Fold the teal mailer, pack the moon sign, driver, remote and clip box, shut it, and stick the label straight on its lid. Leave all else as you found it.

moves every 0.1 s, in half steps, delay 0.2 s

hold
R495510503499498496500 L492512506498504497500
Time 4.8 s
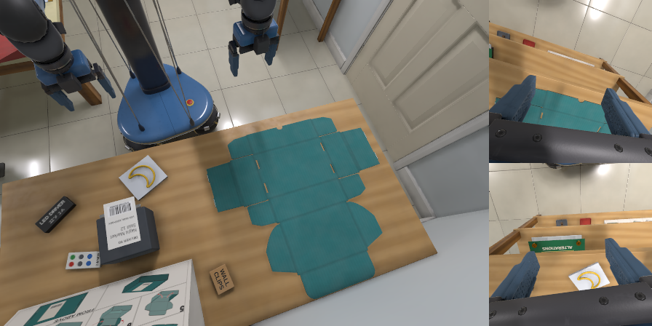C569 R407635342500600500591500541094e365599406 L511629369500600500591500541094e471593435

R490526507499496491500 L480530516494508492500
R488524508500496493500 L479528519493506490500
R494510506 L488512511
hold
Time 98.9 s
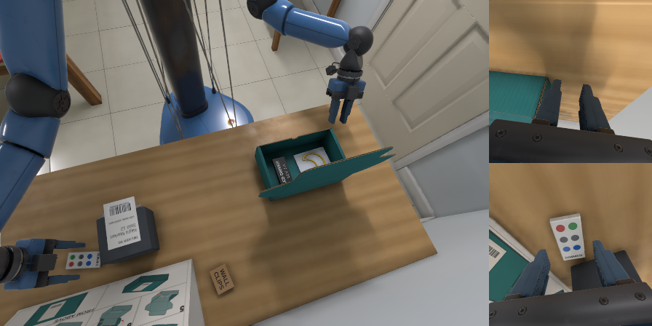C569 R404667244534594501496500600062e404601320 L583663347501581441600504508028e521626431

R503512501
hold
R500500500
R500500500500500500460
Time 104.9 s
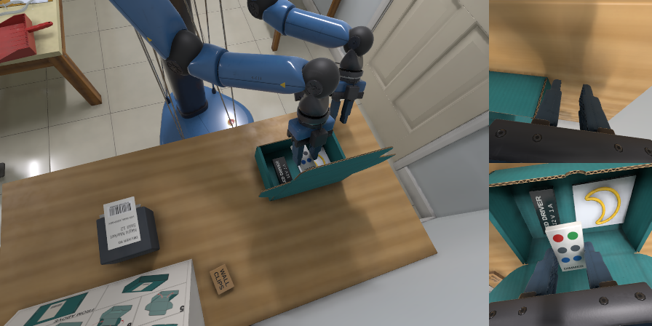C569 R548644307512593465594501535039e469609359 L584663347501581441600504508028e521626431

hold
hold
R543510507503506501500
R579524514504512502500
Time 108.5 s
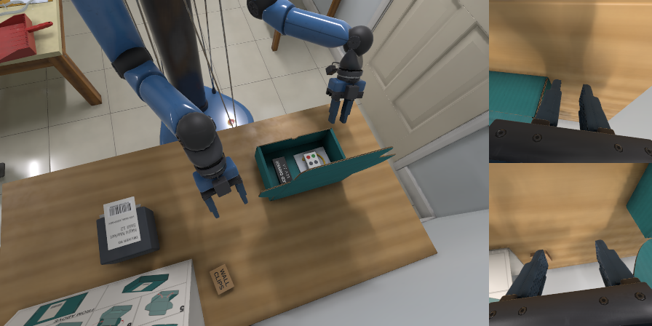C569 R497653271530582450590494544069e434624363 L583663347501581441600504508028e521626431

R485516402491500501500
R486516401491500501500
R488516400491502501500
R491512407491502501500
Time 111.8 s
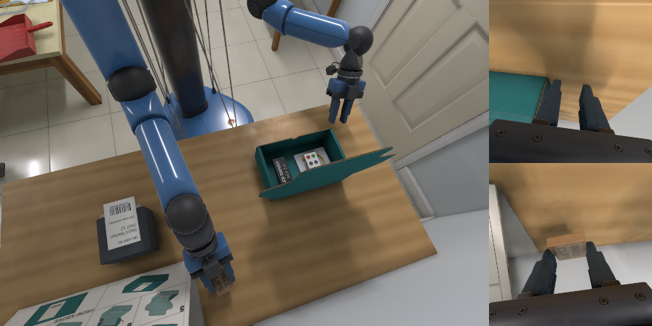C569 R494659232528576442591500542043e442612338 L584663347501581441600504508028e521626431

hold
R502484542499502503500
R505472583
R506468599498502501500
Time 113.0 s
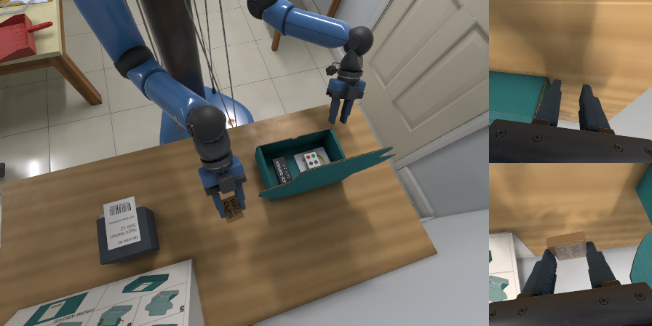C569 R501646278523576439593503538043e434625368 L584663347501581441600504508028e521626431

R565494579502506499500
R580498562501506497500
R590504548501506497500
R595508537502506499500
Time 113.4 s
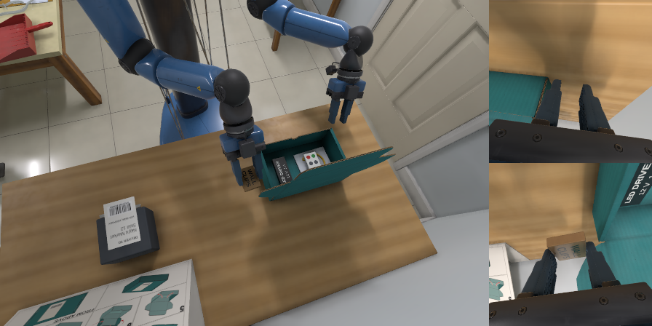C569 R515645295520576438594502533043e438624371 L583663347501581441600504508028e521626431

R594514529503506498500
R578532520
R556550515502502499500
R528564510
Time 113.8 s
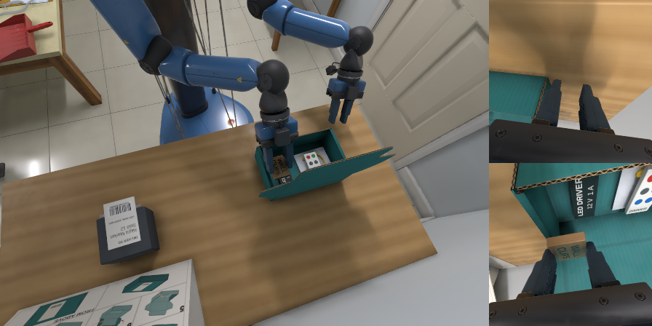C569 R535649302518577438596500529043e451620368 L584663347501581441600504508028e521626431

R508566504
R499554498499500498500
R499534498499500498514
R498516501
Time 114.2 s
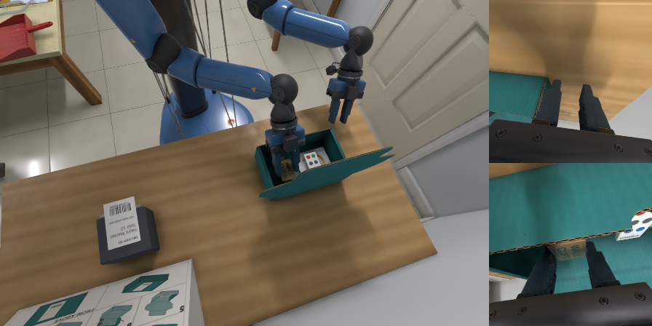C569 R538661303518577438596500528043e454619368 L584663347501581441600504508028e521626431

hold
R500500500
hold
hold
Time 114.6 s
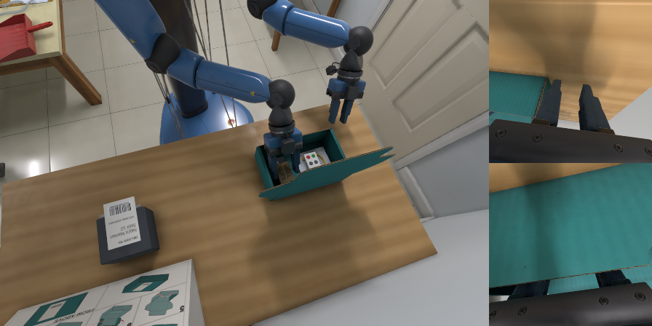C569 R538665303518576438596500528057e453620369 L584663347501581441600504508028e521626431

R500454500 L512480478497516499514
R497412499 L524460453493532500524
R488408496500490500500 L531452443493536500500
R477424491500480500500 L530454441494536502525
R465452487499472498500 L528450438494536502500
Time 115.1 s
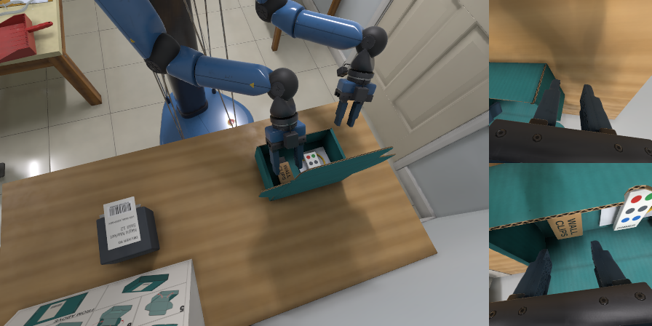C569 R538653303519576438596499529057e453619369 L587658341492579439600504492038e527625426

R457476486497468499500 L527448436496536501500
R454486485497466499500 L523448434494536499500
R454486485496464498500 L517448436493536500500
R454486482496464498500 L510450440493536500500
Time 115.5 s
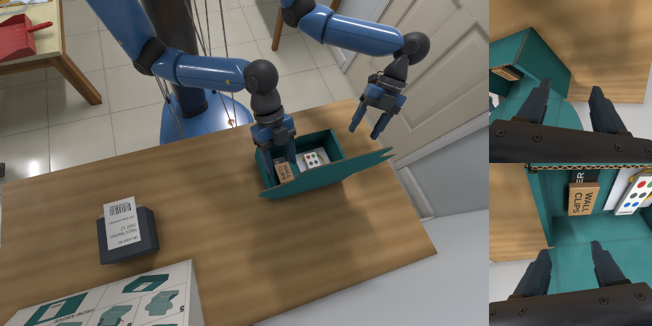C569 R530643300533575443587499550057e445622369 L593647327475576441594504465056e545617413

R454484478496466498500 L504452445493536500500
R451478470496466498500 L498454446491536501500
R451474463496464498500 L495458450491532501500
R462474461497464499500 L497474471496520501500
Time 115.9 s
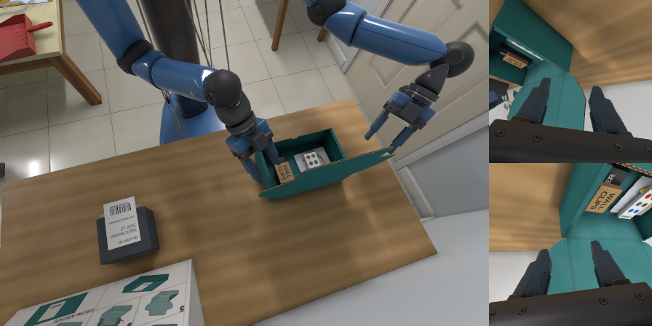C569 R520640296549573453570500571057e434625371 L595637314458573446580502440056e558604399

R474476462499464498500 L499490491
R491480472499464498500
R500486483499466498500
R507488488499466498500
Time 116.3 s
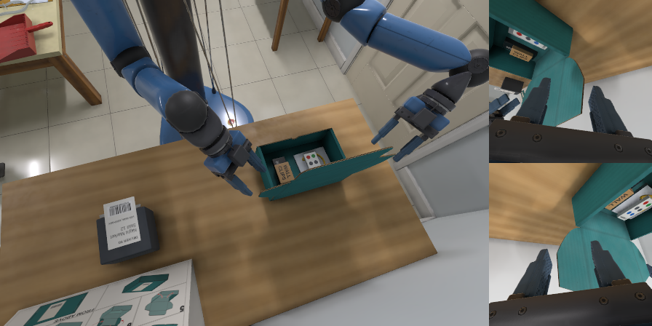C569 R513634287562572469545500589057e433624365 L595632308451571450572500430056e564594391

R508488490499468498500
R506494494499480498500
R501498497
R500498500500498500500
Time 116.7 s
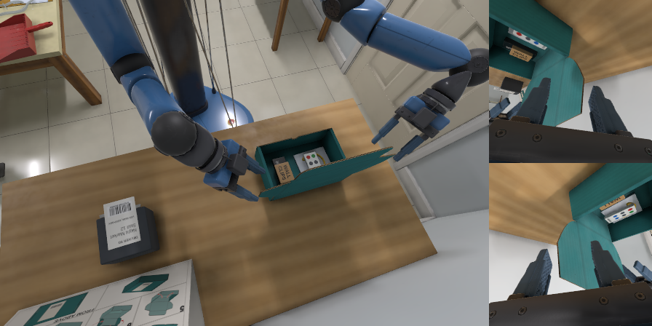C569 R514632285568571482525500597057e435622359 L595632308451571449572500431056e564594391

hold
hold
hold
hold
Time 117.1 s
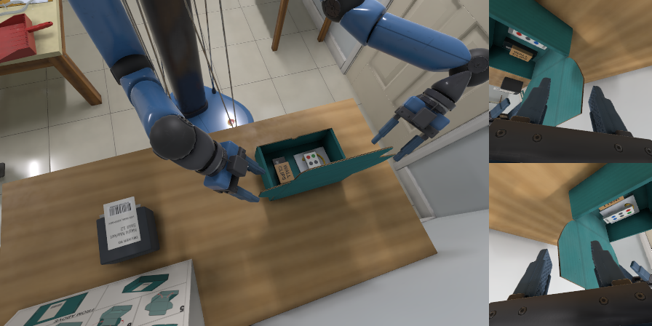C569 R514632285569570483523500597057e435622357 L595632308451571449572500431056e564594391

R515516497 L488514489
R529530493 L477530477
R534536489 L475538473
R532534490500500500483 L477534477500500500484
R519520497 L484520487
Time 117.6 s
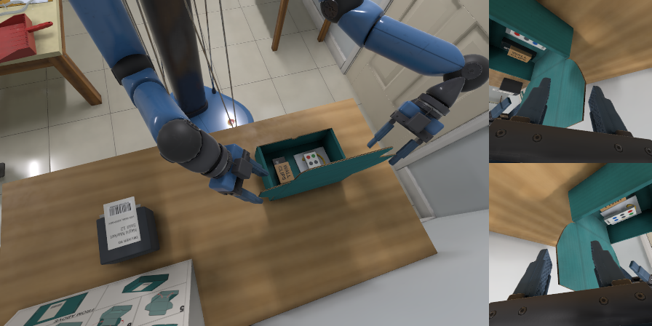C569 R517635284569571483523500597057e436622357 L592635306451571449572500431056e563594390

R504504502500500500465 L494504499499498498466
R497498509 L498498508
R496498515500500500475 L496498515500500500460
R497498517 L495500518500500500465
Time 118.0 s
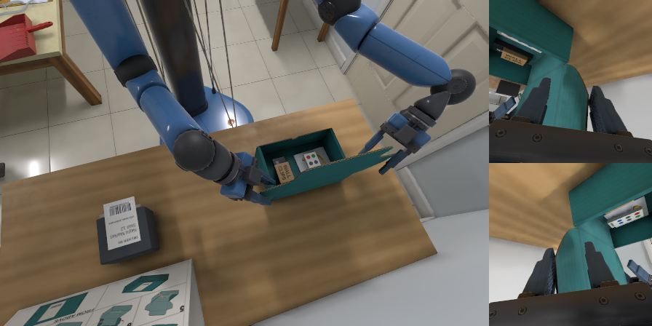C569 R521640283569571484523500597027e438621356 L589640303452571449572500431052e561596390

R496498515500502500495 L496500515500500500470
R496500512 L496500512
R494500509 L501498512
hold
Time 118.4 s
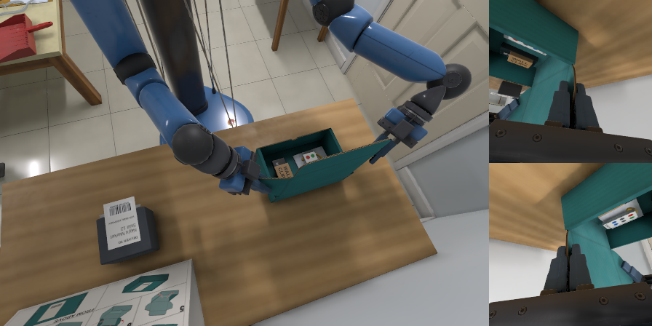C569 R521640287569571484523499597006e437622359 L587640306452571449572499431007e559599392

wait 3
R496498498497502499500
hold
hold
R499500503498518501500 L502500506502482503500
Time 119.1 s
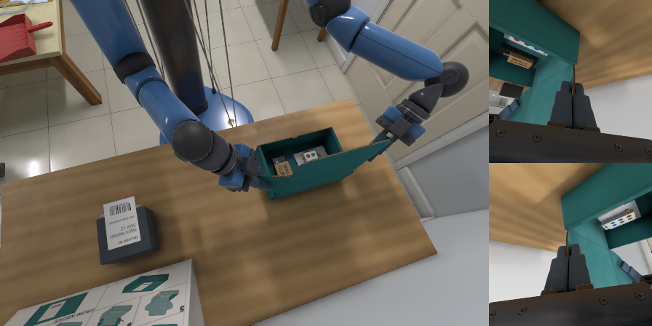C569 R521640288569571484523499597006e436622359 L587640307452571449572498430006e558600393

R500500507498532501500 L497500509502468503500
R501500512497538499500 L493500512499462503500
R501500512498540501500 L491500511499462503500
R502500511500538500500 L491500508501462502500
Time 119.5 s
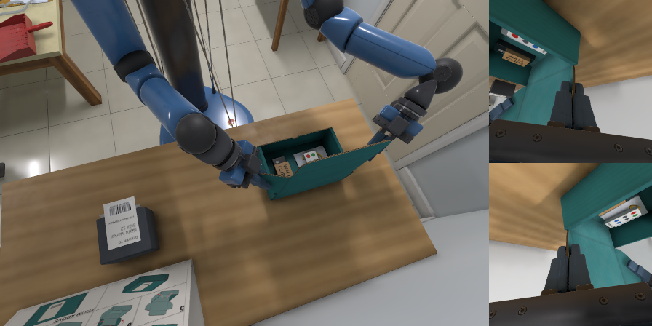C569 R521640289566571474537499593006e435624364 L586640308460571443581499442006e552607399

R504500509500538500500 L492500506501462502500
R506500508498538501500 L491500504501462502500
R507500507498538501500 L488500503501462502500
R507498507498536501500 L488500503500464500500
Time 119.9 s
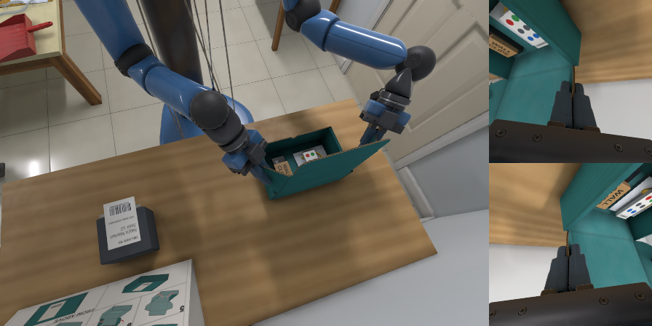C569 R522640291558571459559499581006e434625368 L584640309475571434593499464006e545614404

R508498509500536500500 L488500503498464501500
R510498508497536499500 L487500502497464499500
R510500508496536501500 L485500503494464499500
R509502511491534497500 L486504504489466498500
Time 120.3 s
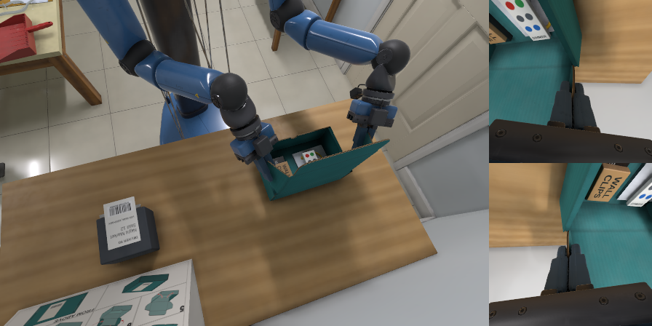C569 R524640293544570444579499561006e436624370 L582640310494571430600500492006e536619410

R507506514486532493500 L486506504483470497500
R506508516482528491500 L486508507478474496500
R504508514477524491500 L487512509473478496500
R503512512472516490500 L488514511468486495500
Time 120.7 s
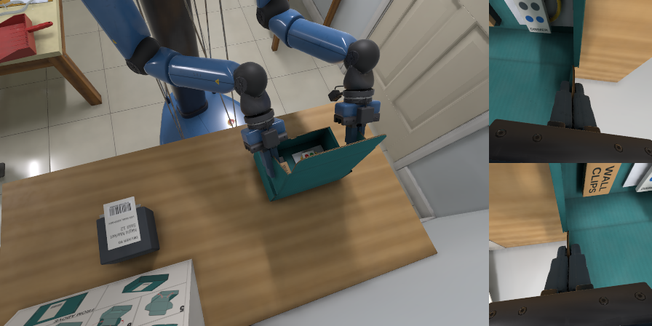C569 R526641295529565429592500538006e440624372 L579641311514565426598499518006e526623418

R502514513468510488500 L491518511466492492500
R497516514468504488500 L491520511464496490500
R499516513466500489500 L493520512466500492500
R499516510470498491500 L495520511468502492500
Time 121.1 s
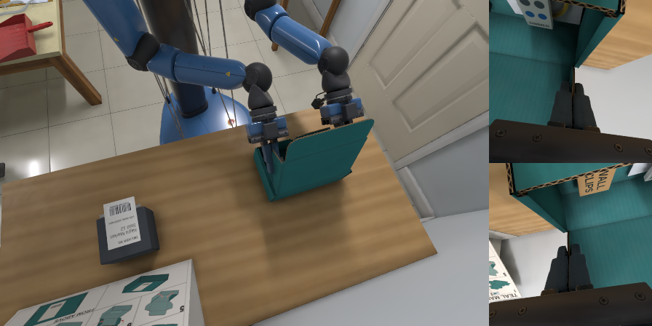C569 R526644298522542412597499524006e437625376 L577644313528543414595501531006e517626431

R500514507474498493512 L497518509473502492500
R501510504482498495500 L499514506481500493500
R502504503 L501510504
hold
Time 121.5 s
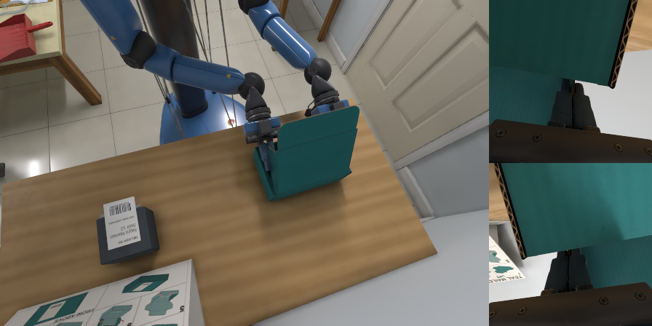C569 R526648300525520405597498525006e435625377 L576647315530521407595501531006e514627436

hold
R500500500500500500500
hold
R494492523501500502500 L500504500501500502500
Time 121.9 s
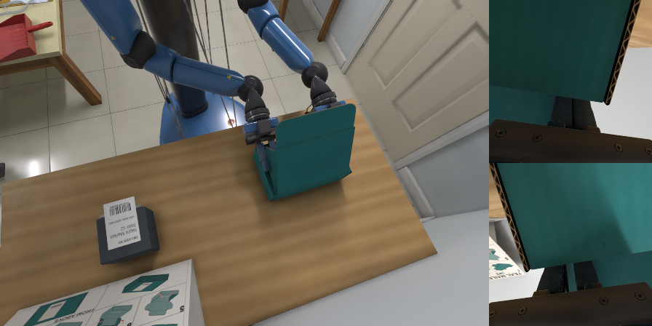C569 R526648301525519405597498526018e435625378 L576647315530519406595501531006e514627436

R485478561501498504506
R484458566501492512500
R491438540505486521511
R497428521506482527500
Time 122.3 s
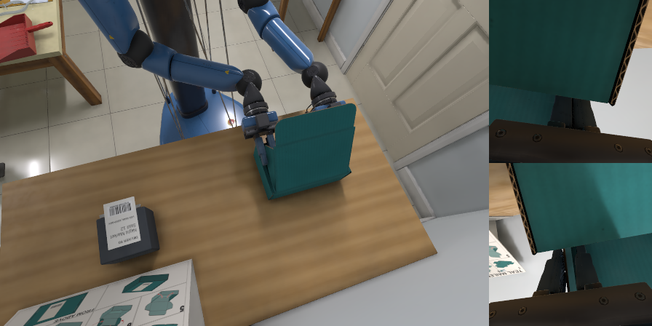C569 R524646307526519405596499526018e431626379 L576647315529519406595502530006e514627436

R498428516505480528506
R499430513505480528500
R499428513505482528504
R501430512506482530500
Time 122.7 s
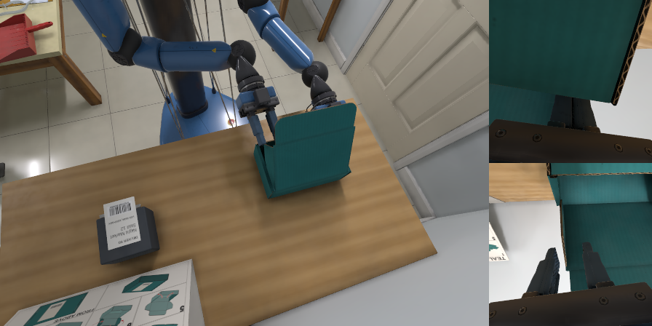C569 R523629314535530411590518541035e425626381 L576647315529519406595502530006e514627436

R502434511506480530505
R504438507505480528500
R508442504505482528503
R513450501505482528500
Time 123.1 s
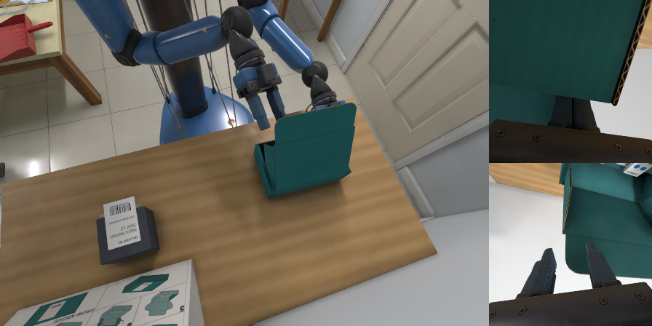C569 R523614317540541418577534554044e431626379 L576647315529519406595502530006e514627436

R517458496506482530500
R522466490506482530500
R529474485506482530503
R536486478506482530500
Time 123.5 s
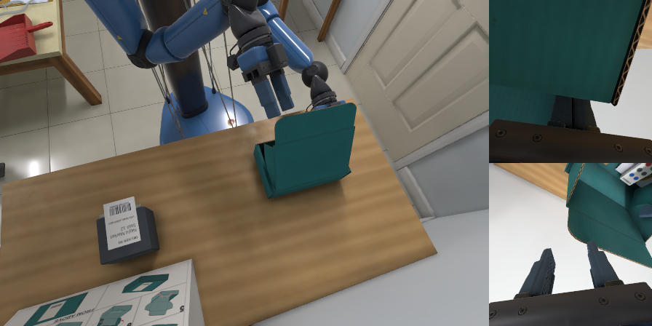C569 R525604317540552425561546564047e441624376 L576647315529519406595502530006e514627436

R543496471506482530500
R547506466505482528500
R549514465505482528500
R546518469506482530500
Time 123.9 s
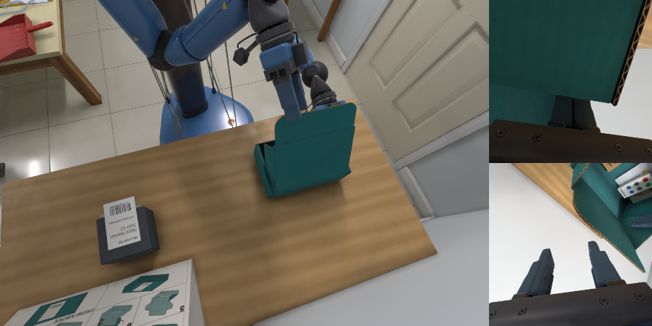C569 R533601313537564432540555574050e456618370 L576647315529519406595502530006e514627436

R543518474507482529500
R534518482506482527500
R528518491506482527500
R519518499506480527500
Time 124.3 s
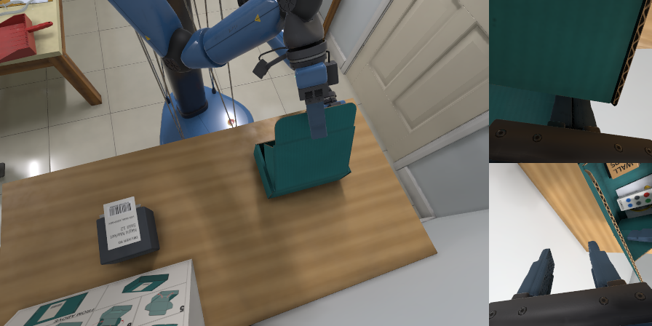C569 R543604306530574440517558580050e468611363 L576647315529519406595502530006e514627436

R512518507506480527500
R508518512506480527500
R504516514506480527500
R499516520507486522500
